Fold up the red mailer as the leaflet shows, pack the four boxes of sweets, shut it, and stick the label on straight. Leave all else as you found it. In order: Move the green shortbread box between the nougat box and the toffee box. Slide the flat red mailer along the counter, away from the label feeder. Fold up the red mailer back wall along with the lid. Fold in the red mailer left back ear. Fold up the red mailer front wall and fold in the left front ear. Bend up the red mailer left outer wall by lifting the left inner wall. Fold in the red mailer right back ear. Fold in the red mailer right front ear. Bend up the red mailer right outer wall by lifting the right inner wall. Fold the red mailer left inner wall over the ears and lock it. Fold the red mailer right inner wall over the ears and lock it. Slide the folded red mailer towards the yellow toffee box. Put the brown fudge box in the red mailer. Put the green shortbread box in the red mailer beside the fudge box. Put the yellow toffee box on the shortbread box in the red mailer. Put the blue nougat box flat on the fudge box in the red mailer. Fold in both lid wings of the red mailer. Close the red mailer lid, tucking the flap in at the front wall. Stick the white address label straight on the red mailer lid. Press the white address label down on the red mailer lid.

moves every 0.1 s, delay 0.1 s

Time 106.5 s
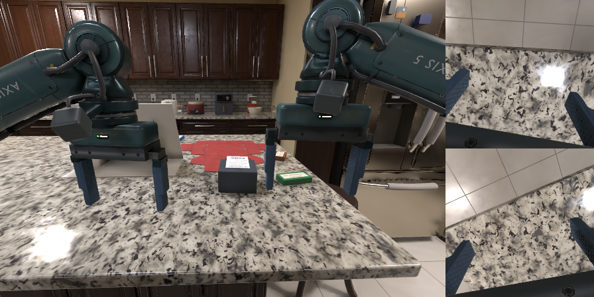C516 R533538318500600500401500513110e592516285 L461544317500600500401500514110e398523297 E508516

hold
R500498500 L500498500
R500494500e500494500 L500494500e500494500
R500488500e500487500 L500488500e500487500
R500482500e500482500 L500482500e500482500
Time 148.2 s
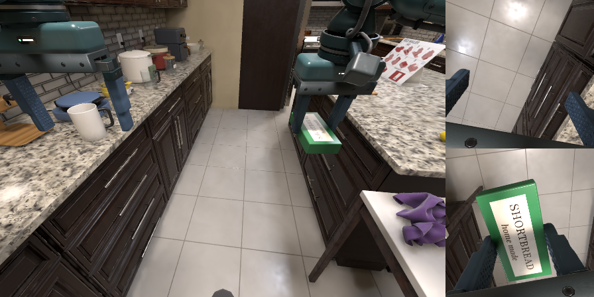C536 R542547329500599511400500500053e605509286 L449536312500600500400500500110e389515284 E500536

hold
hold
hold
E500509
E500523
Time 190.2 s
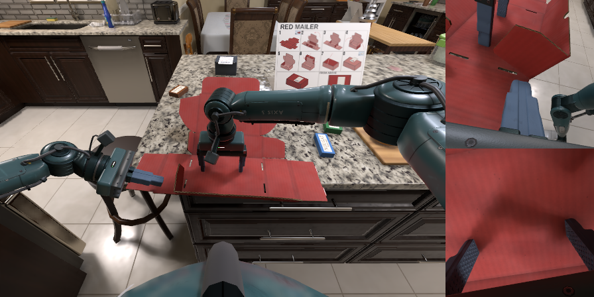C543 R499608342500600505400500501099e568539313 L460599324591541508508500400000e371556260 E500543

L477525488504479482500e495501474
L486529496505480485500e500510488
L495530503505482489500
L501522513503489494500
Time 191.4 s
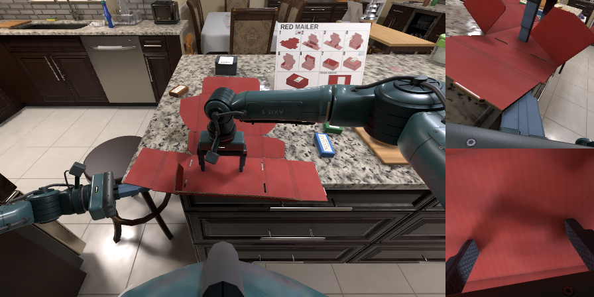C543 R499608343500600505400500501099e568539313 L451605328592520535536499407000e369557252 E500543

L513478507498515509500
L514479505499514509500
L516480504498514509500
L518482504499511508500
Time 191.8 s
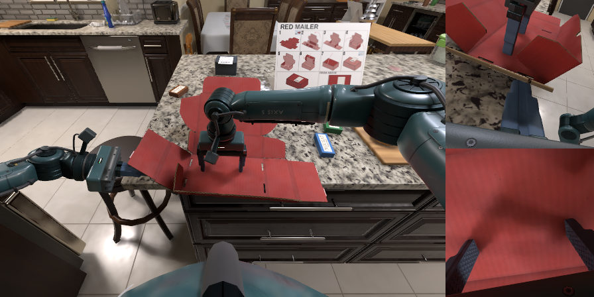C543 R499608343500600505400500501099e568539313 L456594331593533513514500401000e371554261 E500543

L521484504500509507500
L523488502500508506500
L525491502499506504500
L526494501499505502500e510497519
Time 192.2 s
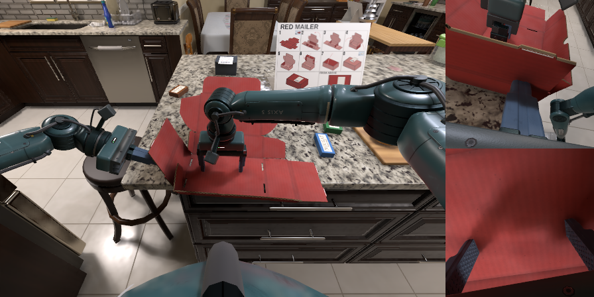C543 R499608343500600505400500501099e568539313 L464587332590544499499500400000e375552271 E500543

L527496500500504501500
L519498500
hold
L501501501
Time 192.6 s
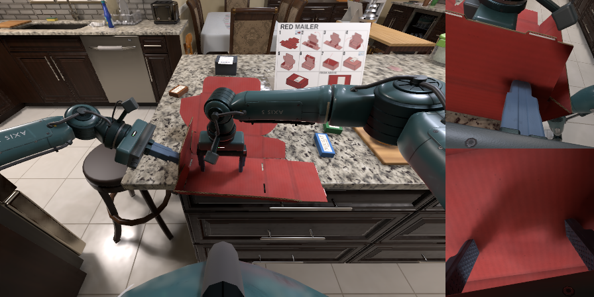C543 R499608342500600505400500501099e568539313 L475585331589546493493500400000e379551278 E500543

hold
hold
L500501501500501500500
L493501500
L477502499
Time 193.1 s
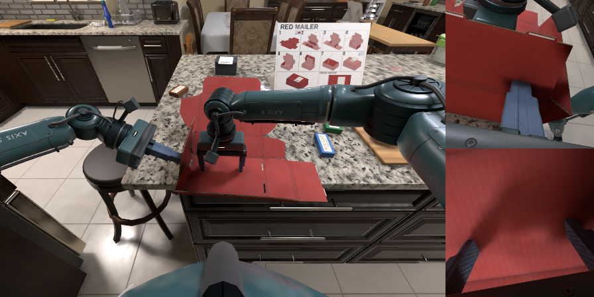C543 R499608343500600505400500501099e568539313 L475585331589546493492500400000e379551278 E500543

L465503494
L464506485
L469507476501501501500
L474503468506503504500
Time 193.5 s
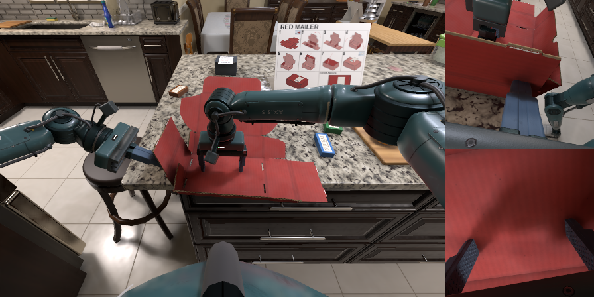C543 R499608343500600505400500501099e568539313 L462586328589546493493500400000e374551269 E500543

L483496470512507508514
L500486486520513515510
R500511495498499500487 L514481502526518519519
R500499495 L521482511526521520500e512490534
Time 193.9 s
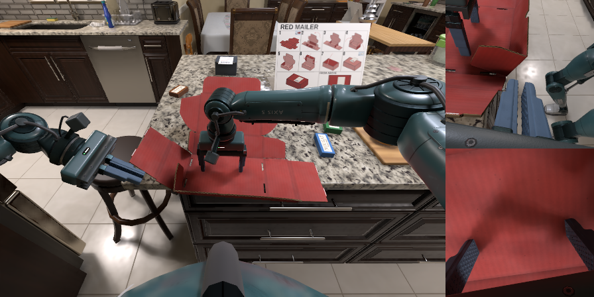C543 R499608343500600505400500501099e568539313 L456584316581558494481517403010e369546259 E500543

R501488495498500500473 L522487512522521519523
R502478499 L524491512519520518500
R508477499500503502480 L525495512517520517517
R521483499501511508500 L525497513515521517500
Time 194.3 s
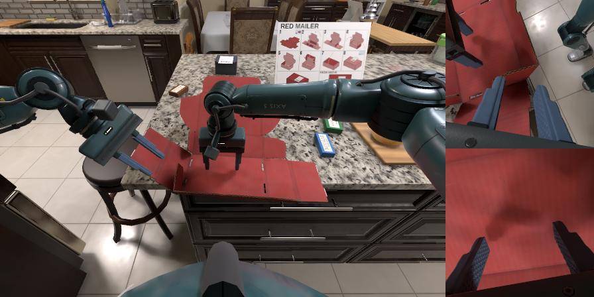C543 R500602341500600503400500502067e571535312 L467578321557582497441538429038e379541280 E500543

R535490499501519513481 L525497512514522517516
R543494498500522515500 L525497512512522517500
R546496497498523516481 L525499513510522517517
R547498497496524517500e560508465 L526501515508521515500e544484532
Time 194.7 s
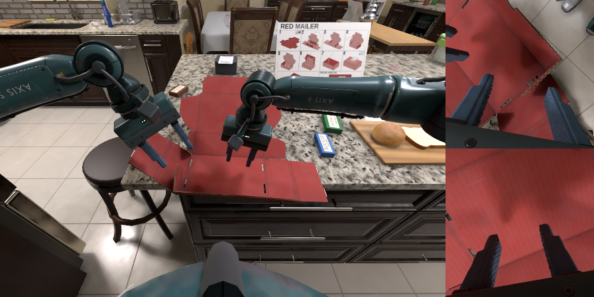C543 R513597340484599506405483525044e590535306 L476577326536593499416532457059e391537293 E500543

R547498498495524517481 L529504516507520514518
R547497497494523517500 L531506518506519514500
R546497498493522517485 L532509519504517513519
R545498501491521517500 L533510520503517512500
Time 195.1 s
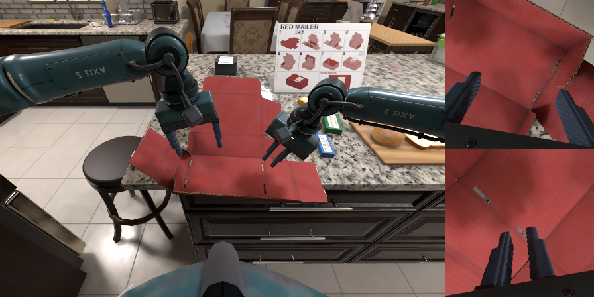C543 R533596339462592509427464558016e614540289 L488578333514599501402514489086e411531306 E500543

R539502507489521519493 L528508516502514510500
R530507518486524522500 L514504509501508506500
R521512528482525524500
R513516537479524525500
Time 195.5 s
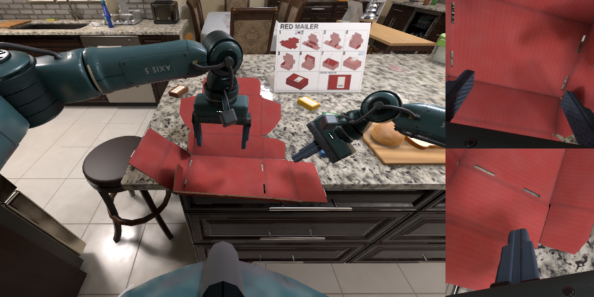C543 R550597343440579511464461585000e624545274 L499581340500600502400500509100e430530311 E500543

R510519542478522525500 L500501500
R509519542477520525500
R507516536478516523500
R503509520487509513500
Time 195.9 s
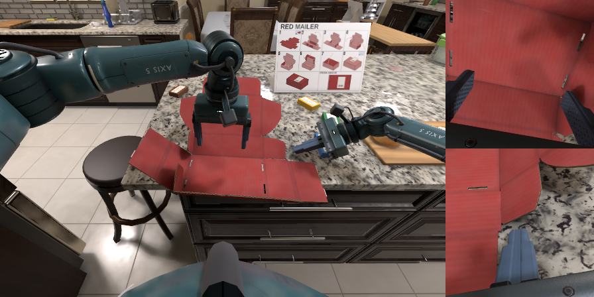C543 R556604360418555512507488599000e617556282 L499582340500600503400500509100e430530311 E500543

R500506506496503504500
hold
R499508499
hold
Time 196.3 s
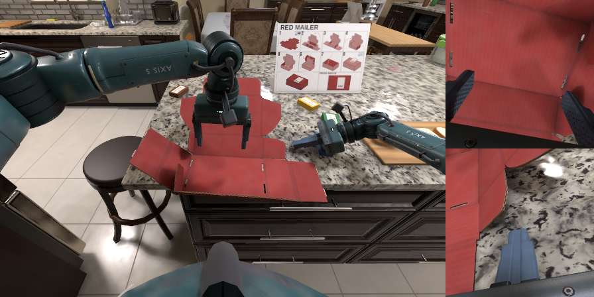C543 R557605366413548514516500599000e613559287 L500582340500600503400500509100e430530312 E500543

hold
L501500501
L502500502
hold
hold
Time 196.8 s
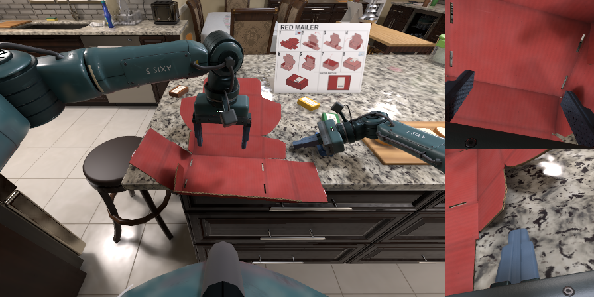C543 R557605366414548514516500599000e613559286 L500581340500600503400500509100e431530312 E500543

R499506499500499502500 L500505501
R498501500500499499500 L500526500
R495496501499499497500 L501548500
R488495500499498499500e498493505 L501554500
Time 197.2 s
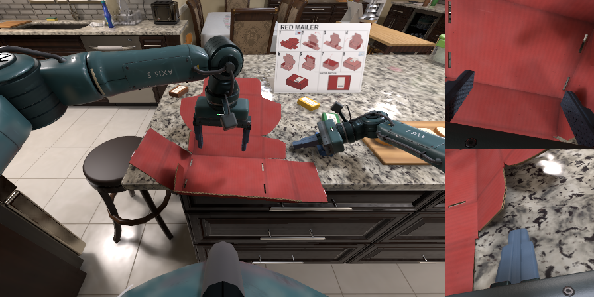C543 R557606366415550514516500599000e613558286 L500586340500600503400500509100e430532312 E500543

R483501498500497500500 L500550499
R476506498501497503500 L499541500
R472506496501498506500 L500530500
R481494490501499504500 L500516500501500500500
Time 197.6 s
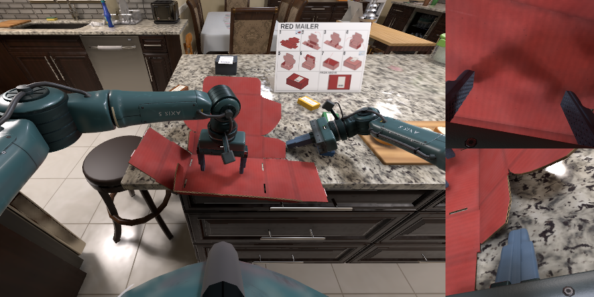C543 R550605366414550511513501599000e611558288 L500607340500600502400500509100e431543312 E500543

R492484484
R494480483
R489481483
R482483486500501500500
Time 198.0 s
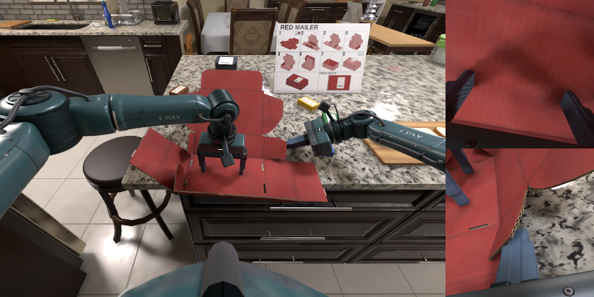C543 R544600360412547511512500599000e616556285 L500608341501600503400501509099e430544313 E500543

R477486490500503501500
R474493496499505501500
R472498501499507500500
R471504507500508500500
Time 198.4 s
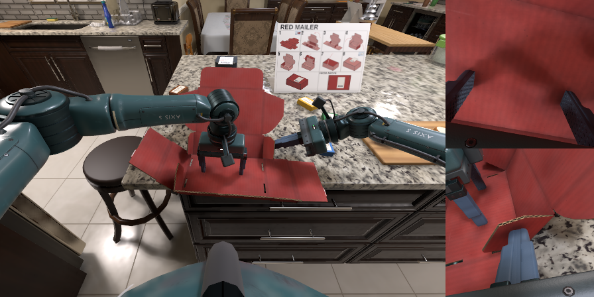C543 R535594355413547515517500599000e619554282 L500608341501600503400501509099e430544313 E500543

R473510511500509500500e492499510
R477517514499509500500e488501514
R482519514499508500500e488505512
R489514510e492505507
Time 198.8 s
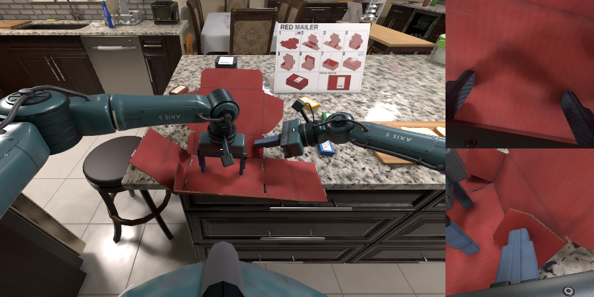C543 R523597358416547526530500595000e615553287 L500608341501600503400501509099e430544313 E500543

Re497501503
hold
R500501501500500500500
hold
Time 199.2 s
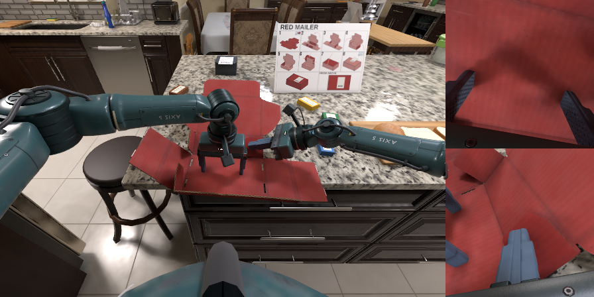C543 R520600360417547529534500594000e613554289 L500608341501600503400501509099e430544313 E500543

hold
hold
hold
R501503503
R501504504
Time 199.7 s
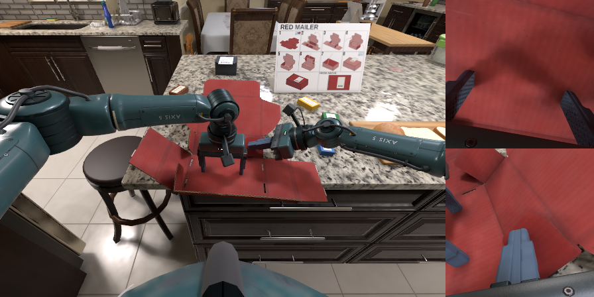C543 R520600360417547530534500594000e613555289 L500608341501600503400501509099e430544313 E500543

R501503504
hold
hold
R502501501
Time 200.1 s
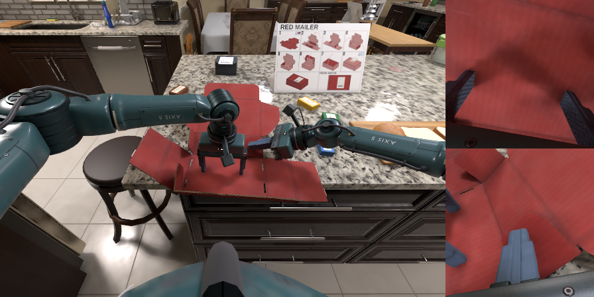C543 R520601361417547530534500594000e613555289 L500608341501600503400501509099e430544313 E500543

R513499493
R524497485
R529496482
R529495481
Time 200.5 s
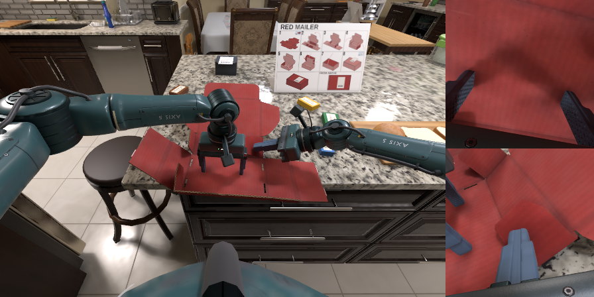C543 R526600357417547530534500594000e617554284 L500608340501600503400501509099e431544313 E500543

R529496481
R528496481
R527496481
R526498478
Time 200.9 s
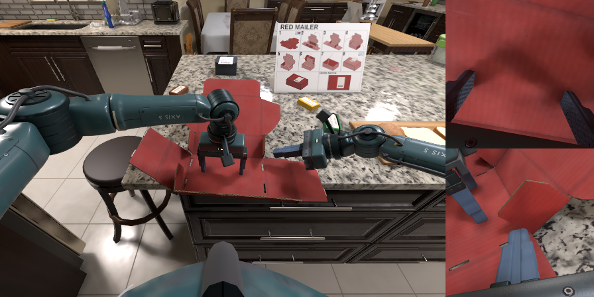C543 R538597348417547530534500594000e625552272 L500608341501600503400501509099e430544313 E500543

R525500468
R523503457
R518507452500497500500
R512510450500493500500
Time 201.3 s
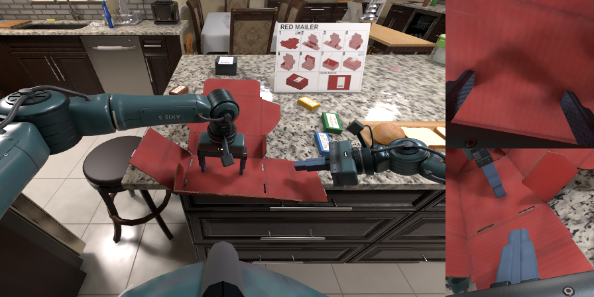C543 R549596333417547530534500594000e632548256 L500608340501600503400501509099e430544313 E500543

R505514448499489500500
R498516450499486501500
R487513467499489501500
R478508487500493500500
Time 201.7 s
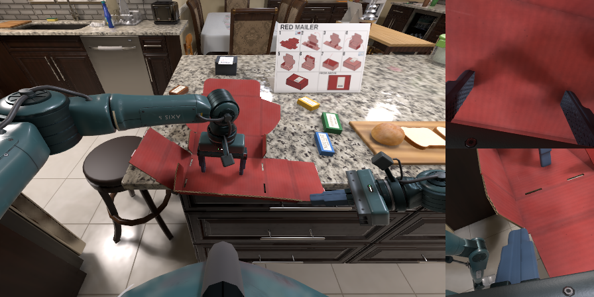C543 R552601310413547518520500598000e635544242 L500608341501600503400501509099e430544313 E500543

R475503502500495500500
R478499511499497500500
R487493519
R495488524e497502516
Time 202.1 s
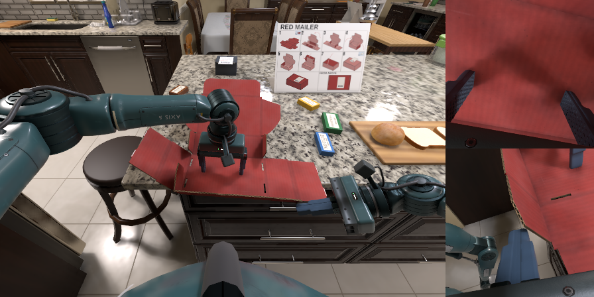C543 R542603308412547511512500599000e634547249 L500608340501600503400501509099e430544313 E500543

R496488526e496501518
R492489528e494502522
R486491525
R480493521
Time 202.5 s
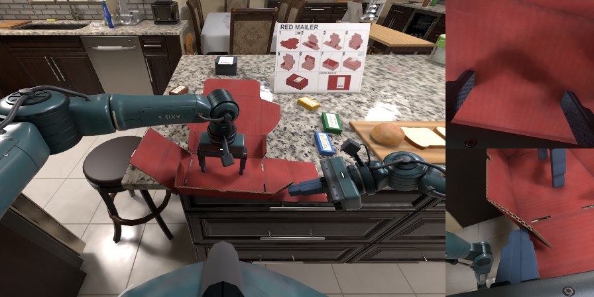C543 R538597320412547510512501599000e631549260 L500608340501600503400501509099e430544313 E500543

R475496515
R472500509
R472504501
R473507494
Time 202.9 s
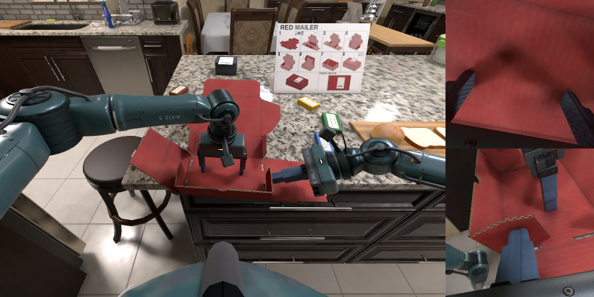C543 R529595325412547510512500599000e628551267 L500608340501600503400501509099e430544313 E500543

R475511488
R479513487
R488510491
hold
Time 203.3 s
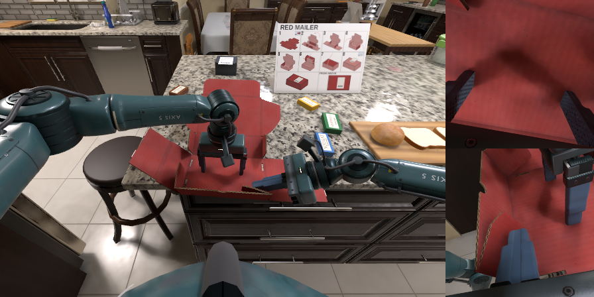C543 R518599320412547511512500599000e625553272 L500608341501600503400501509099e430544313 E500543

hold
hold
R515500503
R530499503
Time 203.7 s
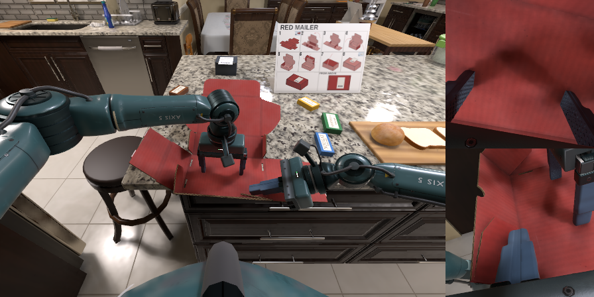C543 R517600319412547511512500599000e625553272 L500608340501600503400501509099e430544313 E500543

R537498503
R536498503
R534499502
R533501498500500502500
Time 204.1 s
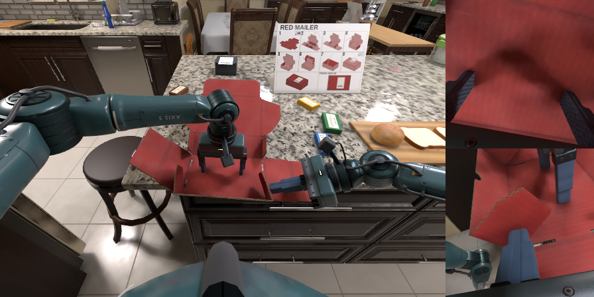C543 R531599320412547511512500599000e630552262 L500608341501600503400501509099e430544313 E500543

R532506491502505509500
R530511484503511516500
R526517482504515518500
R520523486505517517500
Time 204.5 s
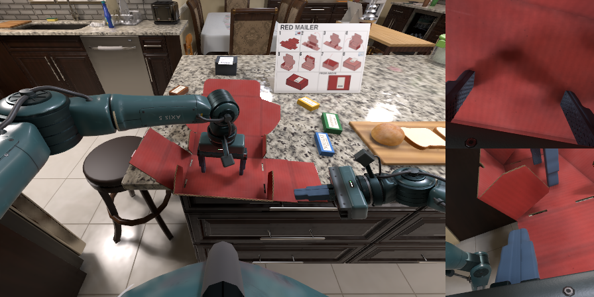C543 R545601315408535519520500598000e634549249 L500608341501600503400501509099e430544313 E500543

R513528495505517514500
R506529504505516511500
R503522515503512506500e495520512
R503511525501505502500
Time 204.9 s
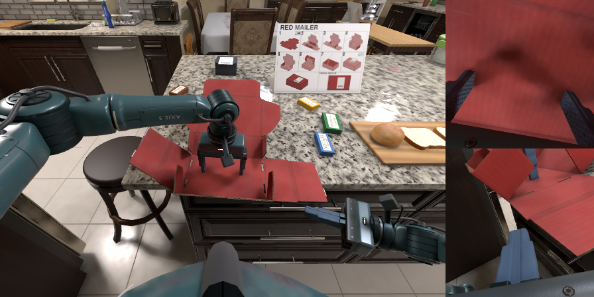C543 R551612311411513544544500590000e634553245 L500608340501600503400501509099e430544313 E500543

R502499527
R502492521499499499500
R502485514498497497500
R500478507498495495500
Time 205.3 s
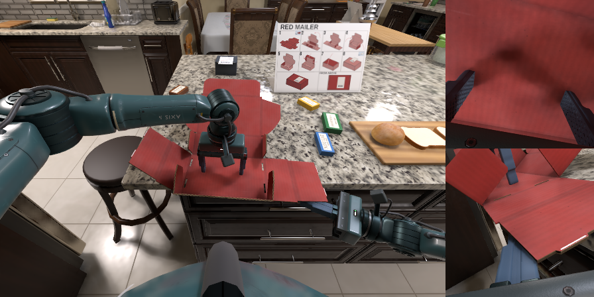C543 R552612321412511547547500588000e632556249 L500608340501600503400501509099e430544313 E500543

R497475503497492493500
R495475503496489492500
R493477504496488491500
R490478505496489491500
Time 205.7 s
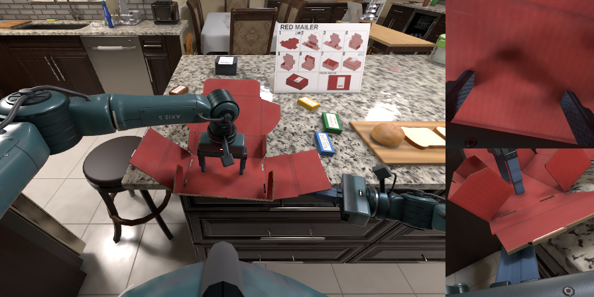C543 R551600323409524534534500594000e634549249 L500608341501600503400501509099e430544313 E500543

R487480506496489491500
R485481506497489492500
R483483507498491492500
R481485507498494493500
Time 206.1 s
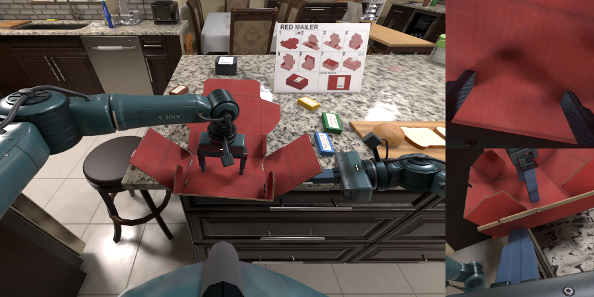C543 R546592324408536519520500598000e633548253 L500608341501600503400501509099e430544313 E500543

R478488507498496495500
R476491506499496496500e493497522
R475494506499496497500e492497523
R473496506500497499500e491498523
